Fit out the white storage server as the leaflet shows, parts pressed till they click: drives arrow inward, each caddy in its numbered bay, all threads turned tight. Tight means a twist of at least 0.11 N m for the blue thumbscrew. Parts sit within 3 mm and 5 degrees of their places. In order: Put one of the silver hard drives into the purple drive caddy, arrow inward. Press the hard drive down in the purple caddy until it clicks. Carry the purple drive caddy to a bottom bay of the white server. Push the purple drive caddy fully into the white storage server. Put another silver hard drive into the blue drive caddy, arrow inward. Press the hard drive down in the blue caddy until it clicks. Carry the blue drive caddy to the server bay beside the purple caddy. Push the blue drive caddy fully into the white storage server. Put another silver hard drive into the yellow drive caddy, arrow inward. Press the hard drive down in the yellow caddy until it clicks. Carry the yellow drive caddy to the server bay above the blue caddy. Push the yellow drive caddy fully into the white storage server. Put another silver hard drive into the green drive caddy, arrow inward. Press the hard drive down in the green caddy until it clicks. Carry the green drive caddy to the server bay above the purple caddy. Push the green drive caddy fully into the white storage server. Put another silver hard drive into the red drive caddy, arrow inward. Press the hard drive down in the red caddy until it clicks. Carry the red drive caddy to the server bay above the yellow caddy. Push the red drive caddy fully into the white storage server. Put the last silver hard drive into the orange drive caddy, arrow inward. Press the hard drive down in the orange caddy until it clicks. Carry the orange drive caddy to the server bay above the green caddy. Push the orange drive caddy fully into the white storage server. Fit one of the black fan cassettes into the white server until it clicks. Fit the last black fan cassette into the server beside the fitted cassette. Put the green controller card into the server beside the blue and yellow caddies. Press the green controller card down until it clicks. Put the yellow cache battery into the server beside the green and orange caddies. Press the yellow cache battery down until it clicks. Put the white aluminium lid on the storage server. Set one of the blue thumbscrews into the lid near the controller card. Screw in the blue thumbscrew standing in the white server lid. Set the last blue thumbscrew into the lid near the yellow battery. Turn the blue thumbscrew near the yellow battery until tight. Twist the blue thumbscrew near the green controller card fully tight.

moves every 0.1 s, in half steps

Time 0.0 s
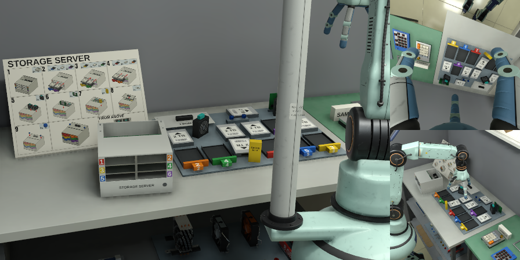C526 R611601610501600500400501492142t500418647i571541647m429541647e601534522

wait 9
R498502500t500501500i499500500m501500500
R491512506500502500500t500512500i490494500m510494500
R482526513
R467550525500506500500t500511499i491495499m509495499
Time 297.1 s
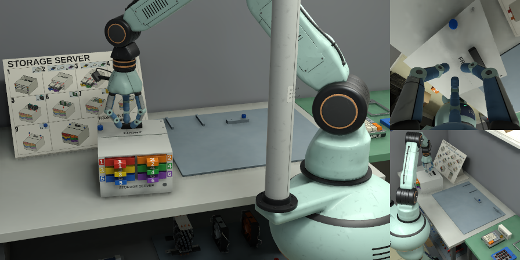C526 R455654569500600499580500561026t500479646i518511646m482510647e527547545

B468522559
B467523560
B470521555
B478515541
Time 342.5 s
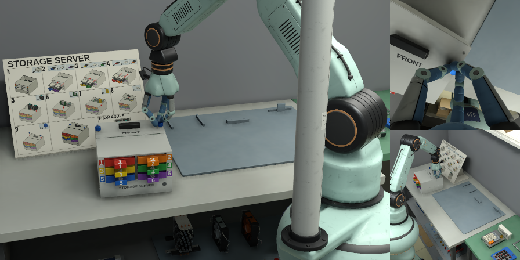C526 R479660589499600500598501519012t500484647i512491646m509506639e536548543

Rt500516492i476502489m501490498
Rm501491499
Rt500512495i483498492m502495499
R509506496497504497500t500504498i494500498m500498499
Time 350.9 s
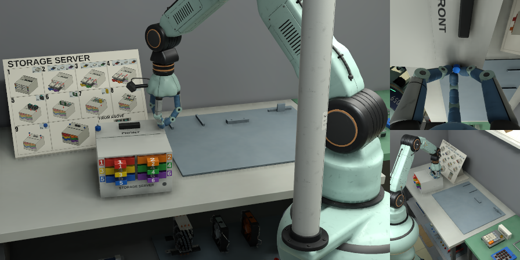C526 R480661589500600500516500599008t500486644i510513644m494501642e536548543

R498500499500406502500i500494498m499500500
R497500497500440502500t500498500i501493498
R497500495500478500500t500499500i502491499
Ri503490499
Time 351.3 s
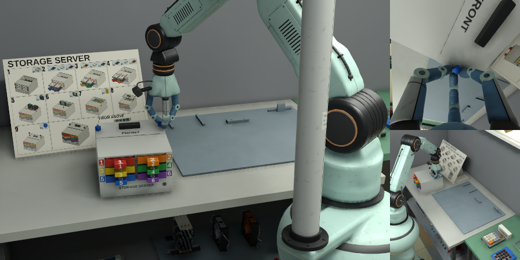C526 R480661589500600500479500598009t500485644i507514643m493501642e536548543

Ri504488499
Rt500500502i507490503m498505505
R499500494500496500500i506492504
R499500494500492500500t500501502i505493503m499503504
R499500494500504500500t500503501i503492502m503499501
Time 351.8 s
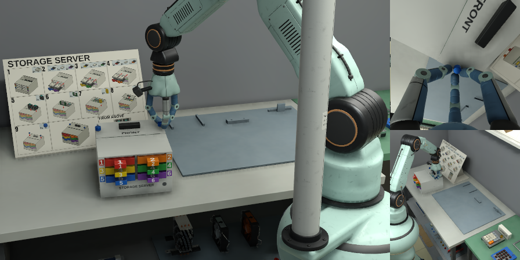C526 R480661589500600500476500597012t500486646i508514646m491505646e536548543

R499502494500524500500t500504500i505493501m504498500
R499502494498548500500t500505500m505497500
R499502496498570499500t500501500i503492500m501499500
R499502496500578498500t500505497i494488495m507496495
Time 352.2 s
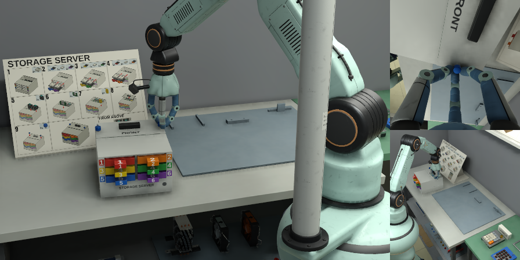C526 R480661589500600500501500600008t500489647i510514647m493504647e536548543

R497502497500574500500t500510494i486486491m513493491
R498502499500548500500t500514492i480485487m516491488
R498502499500520500500m514492490
Ri488487491m512492491
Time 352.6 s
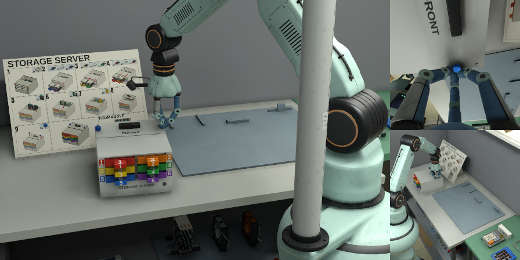C526 R481661588500600500542500591000t500490646i502510643m496500644e536548543

Ri492486492m514494490
R494500501500500500500t500509495i495490495m507498494
R494500501500492500500t500502499i502495500m499502499
R496500501500482502500t500494501i510502503m491507502
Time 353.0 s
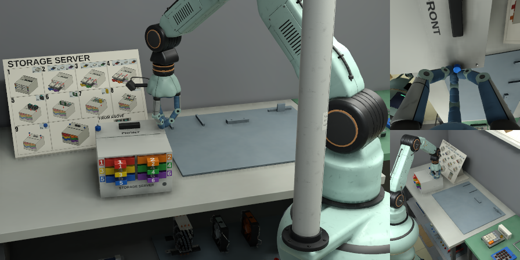C526 R481661588500600500538500593002t500489646i502511643m495501644e536548543

R497498503500480502500t500487501i514504503m487509503
R496498501500482500500t500486501i515503503
R498494499500488500500t500494500i513502502
R500486500500494500500i510497501
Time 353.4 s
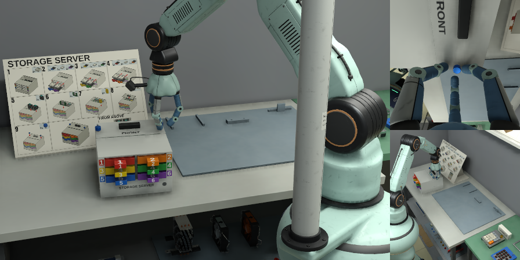C526 R480660588500600500527500596027t500477647i516514646m483509647e536548542

R500476500t500502500i503496500m499501500
R500472500i500497500m499501500
R500480500t500501500i498499500
hold
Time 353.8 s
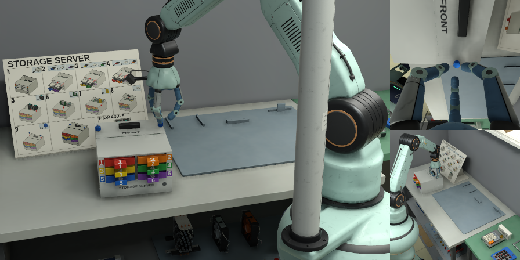C526 R480655588500600500526500596027t500479647i519511647m482510647e538546541

hold
R496502501500490500500
R492504502500480500500
R491508504500476500500
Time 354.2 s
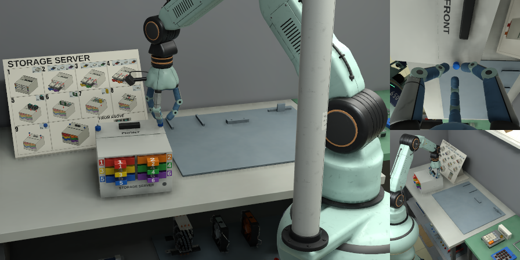C526 R479656589500600500517500599027t500479647i519511647m482510647e537547542

R491512504500478500500
R494516501
R498520500500496500500
hold
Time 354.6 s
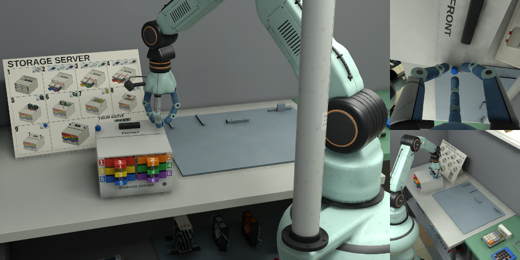C526 R478660589500600500509500600027t500479647i519511647m482510647e535549543

R500504500
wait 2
Rt500505500i495497500m505497500
hold
Rt500505500i495497500m505497500
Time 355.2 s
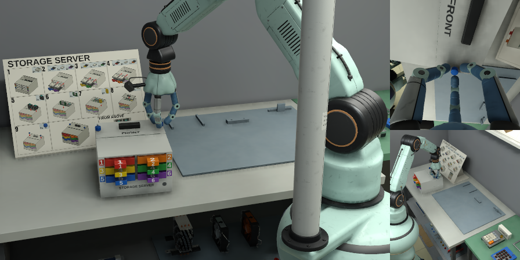C526 R478660589500600500509500600020t500482647i516509647m485509647e535549543

Rt500505500i495497500m505497500
Rt500505500i495497500m505497500
Rt500501500i495497500m501500500
Rt500502499i498499499m503498498
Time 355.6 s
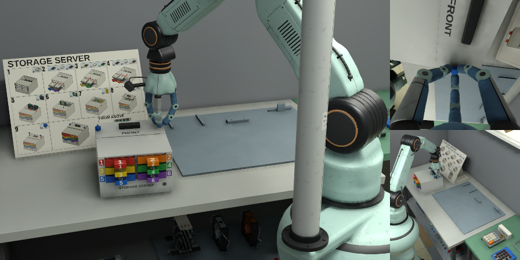C526 R478660589500600500509500600013t500485647i512507648m487507648e535549543

Rt500507497i492495495m510494495
Rt500512494i487493491m515491491
Ri487493492
hold
Ri488493493
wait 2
R500500500500524500500
R500500500500548500500
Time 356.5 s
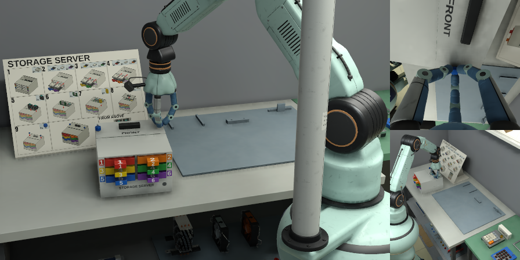C526 R478660589500600500516500599010t500486647i511506646m489507647e535549543

R500500500500556500500
R500500500500550500500
R498500500500530500500i486496493m511489493
R498500500500512500500t500511495i484496492m511487492
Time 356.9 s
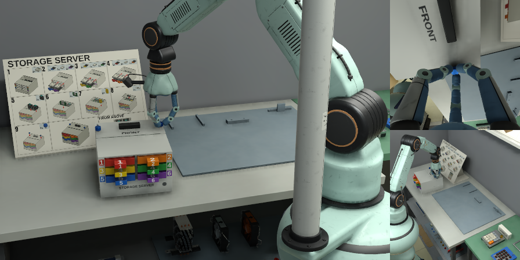C526 R478660589500600500548500588010t500487646i512504647m490509647e535549543

Rt500512494i482496491m512486491
Rt500514493i480495489m514484489
R500500500500502500500m515484489
R500500500500518500500i480495489
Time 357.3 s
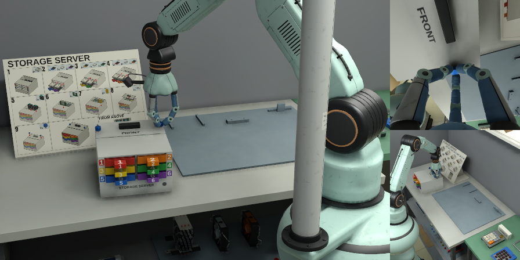C526 R478660589500600500550500587010t500487646i512504646m490508647e535549543

R500500500500534500500m515483489
R500500500500526500500
hold
Ri479496488m514482488
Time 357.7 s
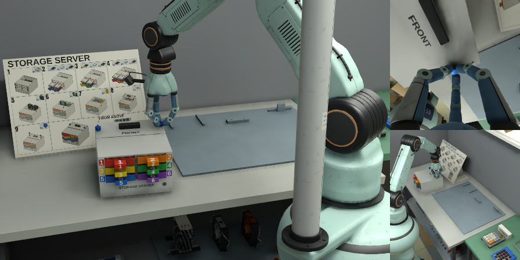C526 R478660589500600500563500577010t500487646i512504646m490508647e535549543

hold
R498500500500502500500
R498500500500516500500
R500500500500528500500i479497489m513481488
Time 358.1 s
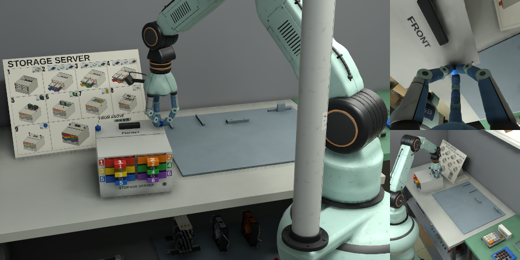C526 R478660589500600500567500574010t500487646i511504646m490508647e535549543

R500500500500520500500
R500500500500508500500
hold
hold
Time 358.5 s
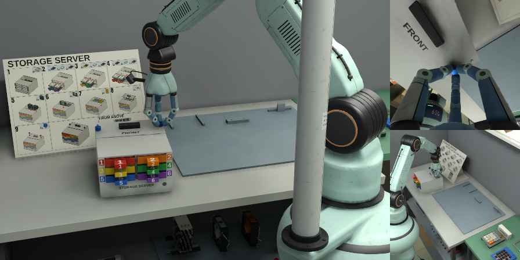C526 R478660589500600500573500568010t500487647i511505646m490508647e535549543

R498500500500516500500i479498489m513480488
R498500500500530500500
R500500500500522500500
hold
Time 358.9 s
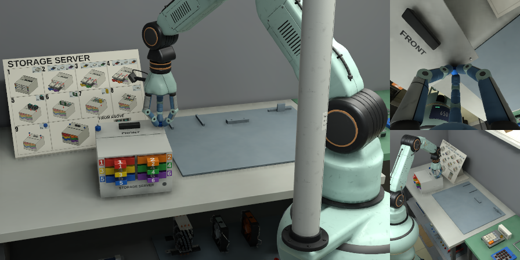C526 R478660589500600500582500557010t500487647i511505646m490508647e535549543

Rt501515492m512479487
hold
R500500500500504500500
R500500500500516500500
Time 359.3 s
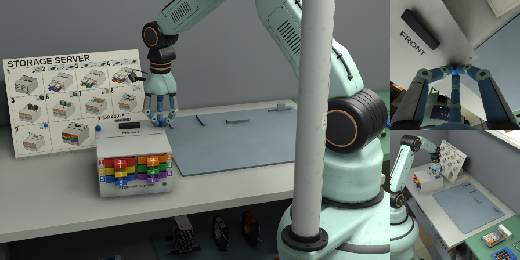C526 R478660589500600500583500556010t500487646i511505646m489508647e535549543

R500500500500528500500
R500498500500520500500
R500498498500508500500t501515492i480499490m513479488
hold
